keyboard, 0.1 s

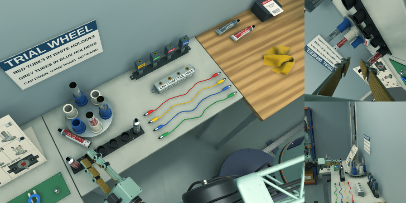R -216 1067 193, -70 7 71, -50 66 -56, 44. Base. Camera 2099, 3 92 39, 100 -4 0

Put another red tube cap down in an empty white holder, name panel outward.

> a7 f15 s13 k5 j8
